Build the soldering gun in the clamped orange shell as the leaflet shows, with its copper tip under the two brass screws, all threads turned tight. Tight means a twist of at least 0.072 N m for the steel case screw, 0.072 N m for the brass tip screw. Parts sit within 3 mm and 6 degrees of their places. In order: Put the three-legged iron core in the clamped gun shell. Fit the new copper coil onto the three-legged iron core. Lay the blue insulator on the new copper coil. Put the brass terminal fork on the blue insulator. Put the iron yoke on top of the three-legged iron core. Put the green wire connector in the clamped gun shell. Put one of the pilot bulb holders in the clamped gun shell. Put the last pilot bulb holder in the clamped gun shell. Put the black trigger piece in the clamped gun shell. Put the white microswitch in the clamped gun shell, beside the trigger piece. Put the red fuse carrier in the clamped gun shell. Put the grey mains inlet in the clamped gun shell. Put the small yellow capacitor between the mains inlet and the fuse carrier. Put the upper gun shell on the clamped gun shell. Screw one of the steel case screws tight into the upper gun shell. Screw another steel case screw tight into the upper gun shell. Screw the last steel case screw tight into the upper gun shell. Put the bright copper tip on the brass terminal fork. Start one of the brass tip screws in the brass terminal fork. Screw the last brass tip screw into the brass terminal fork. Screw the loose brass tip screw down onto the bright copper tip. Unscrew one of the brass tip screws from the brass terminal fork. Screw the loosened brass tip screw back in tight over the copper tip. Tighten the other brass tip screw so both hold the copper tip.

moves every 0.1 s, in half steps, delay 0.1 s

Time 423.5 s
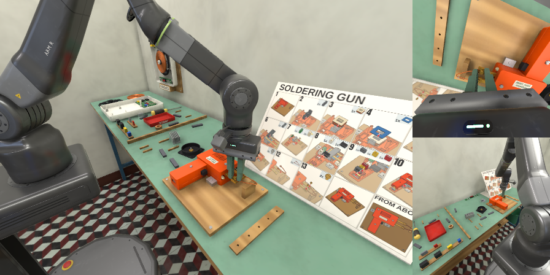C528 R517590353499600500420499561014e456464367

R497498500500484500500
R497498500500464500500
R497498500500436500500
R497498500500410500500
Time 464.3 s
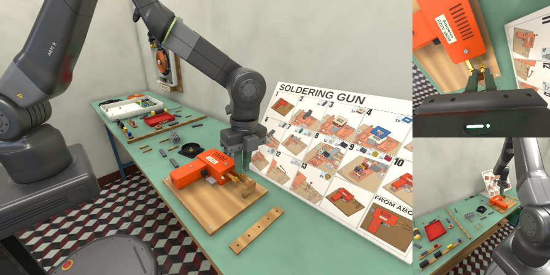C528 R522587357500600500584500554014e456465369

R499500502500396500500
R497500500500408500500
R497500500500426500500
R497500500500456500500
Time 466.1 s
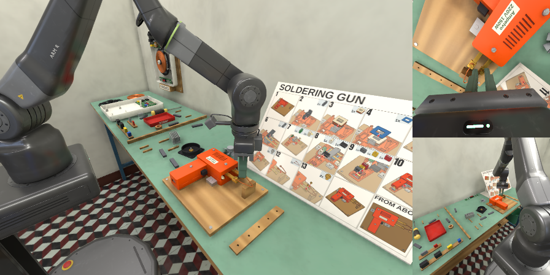C528 R523590358500600500520500598012e458466369

R497498500500564500500
R497498500500590500500
R497498500500604500500
R497498500500606500500
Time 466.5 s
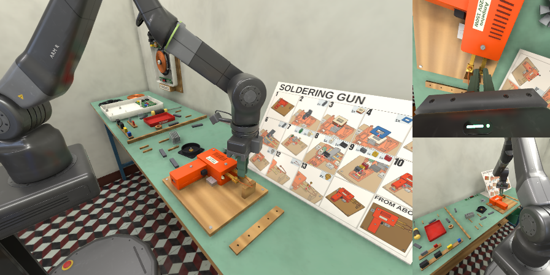C528 R523590358500600500566500575008e458466369

R497498500500606500500
R497498500500606500500
R497498500500606500500
R497498500500606500500
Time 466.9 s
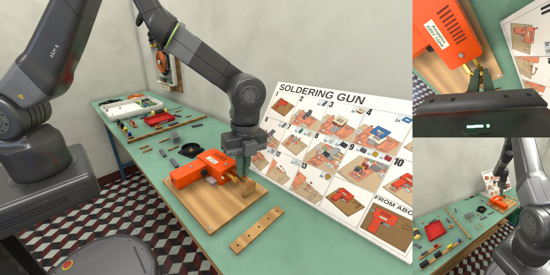C528 R523591358500600500600500506008e458466370

R497498500500606500500
R498498499500606500500
R498498499500606500500
R497498500500606500500
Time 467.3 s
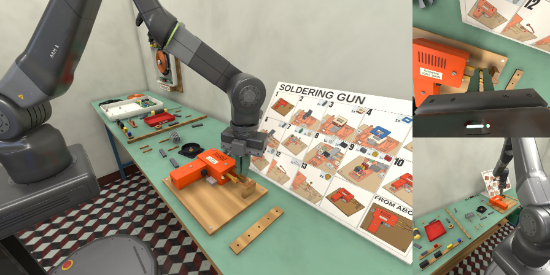C528 R523590357500600500576500435007e458466370

R497498500500608500500
R497498500500608500500
R497498500500606500500
R496498502500606500500
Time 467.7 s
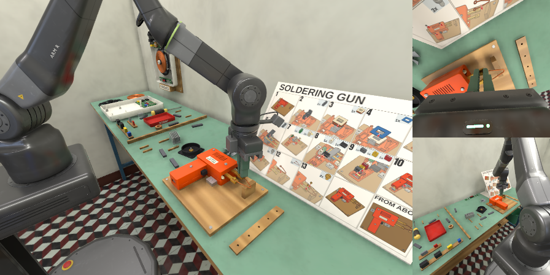C528 R523590357500600499507499400008e458467370

R498498503500606500500
R498498503500606500500
R497498500501606498500
R497498500501608498500
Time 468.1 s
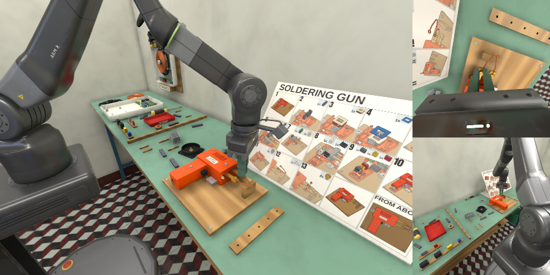C528 R523590358499600499436499424008e458467370

R497498500500608500500
R497498500500600500510
R496498502500562500507
R496498502500524500500
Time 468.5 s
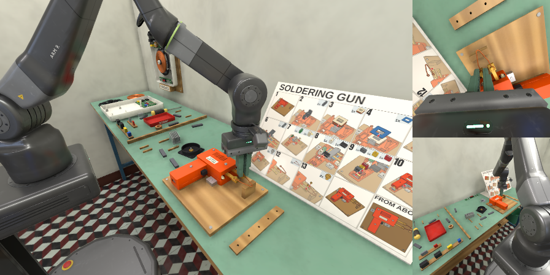C528 R523590357500600500401500486007e458467370

hold
hold
hold
hold
hold
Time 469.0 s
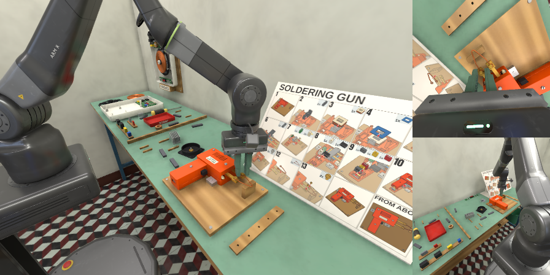C528 R523590357499600500400499491014e458467370

hold
R499498502500454500500
R499498502500408500500
R497498500500388500500
R498498499500386500500
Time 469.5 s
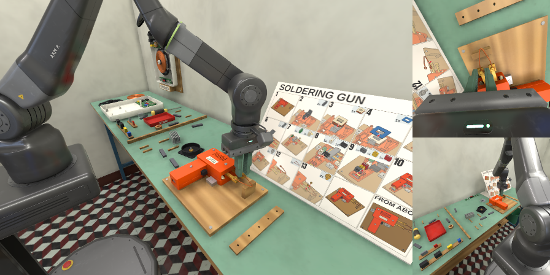C528 R523591358499600500419499441014e458467370

R498498499500386500500
R497498500500394500500
R497498500500432500500
R497498500500474500500
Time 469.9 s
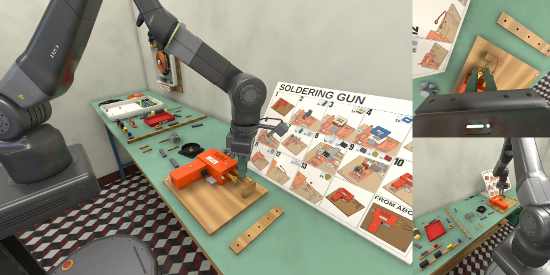C528 R523590358500600499476499403014e458467370

hold
hold
R497498500500464500500
R497498500500426500500
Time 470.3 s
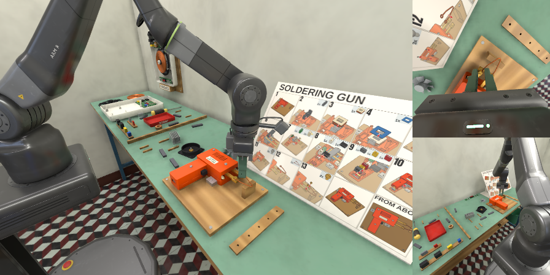C528 R523591357500600499488499401014e458467370

R497498500500410500500
R497498500500416500486
R497498500500450500500
R498498499500486500500
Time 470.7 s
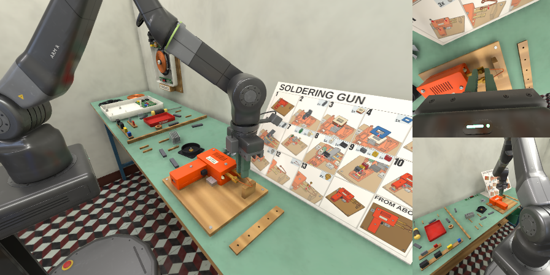C528 R523591357500600499541500409014e458467370

R498498499500514500500
R497498500501534498500
R497498500501562498500
R497498500500584500500
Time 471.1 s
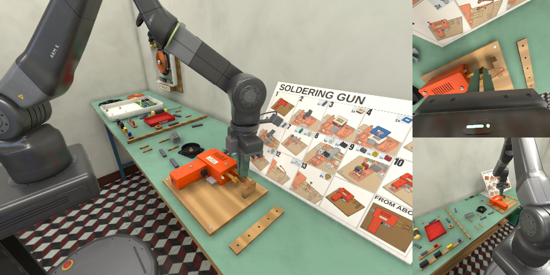C528 R523590357500600500518500402008e458466369

R499498502500594500500
R499498502500596500500
R497498500500596500500
R497498500500596500500
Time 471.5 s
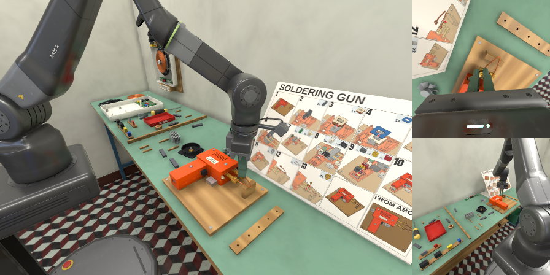C528 R523590357500600500451500413008e458467370

R497498500500596500500
R499498502500596500500
R499498502500596500500
R496498502500590500510
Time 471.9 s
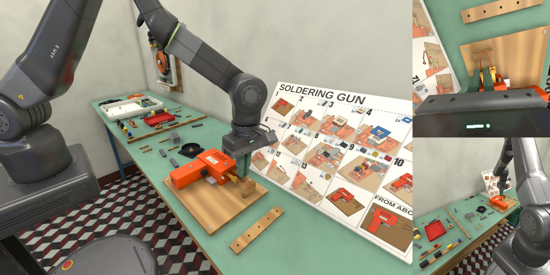C528 R523590357499600500406499466007e458467369

R496498502500558500507
R496498502500524500500
hold
hold
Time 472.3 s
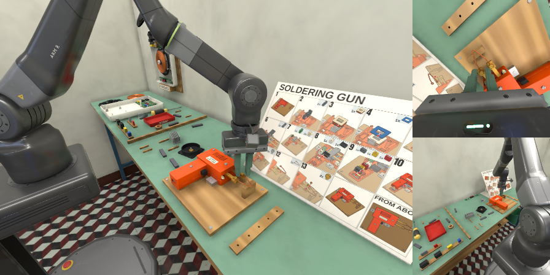C528 R523590358499600500400499492014e458467370

hold
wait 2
R497498500501452498500
R497498500501406498500
R497498500500388500500
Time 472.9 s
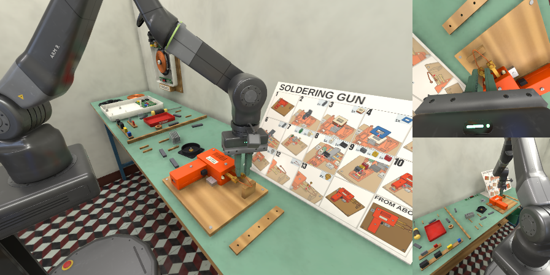C528 R523590357500600500405500469014e458466369

R497498500500386500500
R499498502500386500500
R498498499500394500500
R497498500500432500500
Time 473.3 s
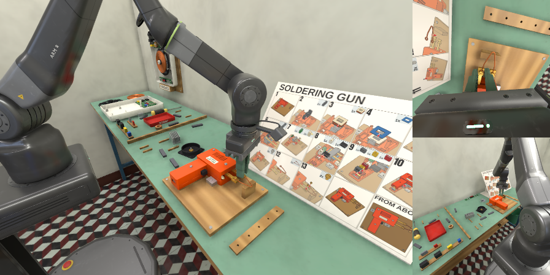C528 R523590358500600500458500409014e458467370

hold
R497498500498496499500
hold
hold
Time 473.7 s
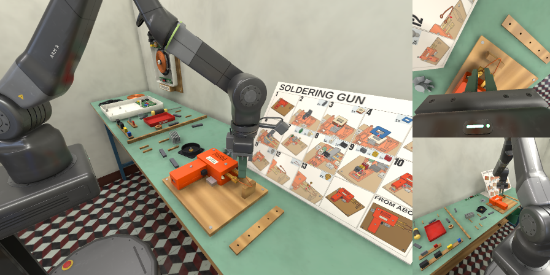C528 R523591357500600499478499402014e458467370

R497492500
R497484500
R497476500
R498466499
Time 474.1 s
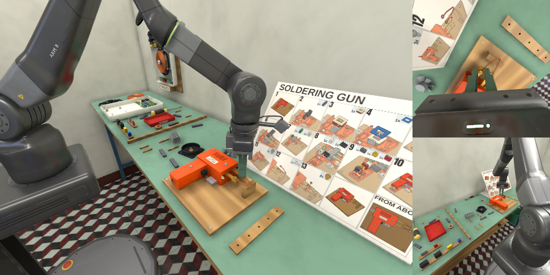C528 R523589358500600499478499403014e457465370

R498446499500494500500
R496422499500490500500
R489402495500488500500
R479396488500486500500
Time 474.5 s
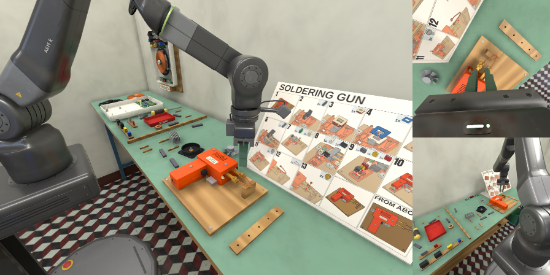C528 R522576357500600499482499402014e449458369

R466412476500486500500
R452438467500488500540
R438470456502488501540
R431494452500486500540
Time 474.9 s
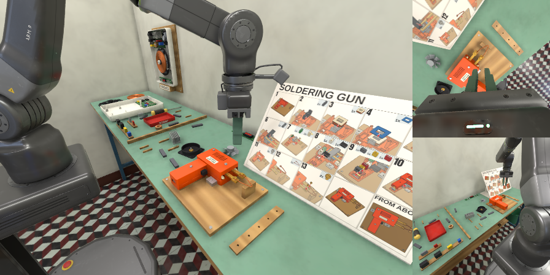C528 R515559351500600500492500400014e438448365

R443512460500486500540
R463520476500488500527
R482516490
R494506498499498502500
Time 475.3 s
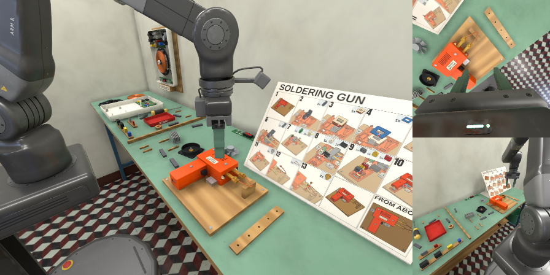C528 R505562344500600500501500400054e434446362

hold
hold
hold
hold
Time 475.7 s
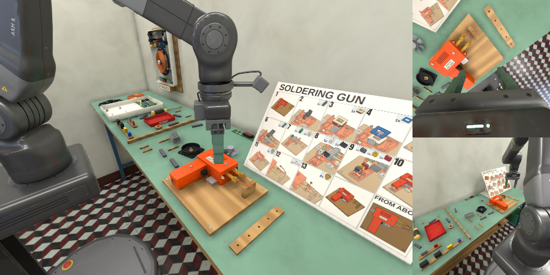C528 R505563344500600500502500400071e435446362

hold
hold
hold
hold
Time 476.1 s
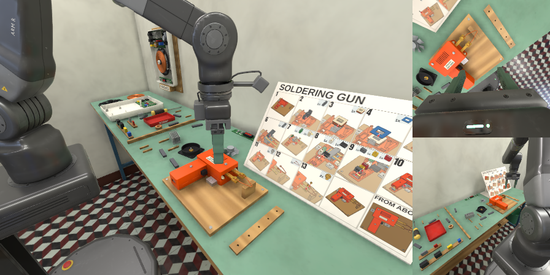C528 R505563344500600500502500400071e435446362

hold
hold
hold
hold
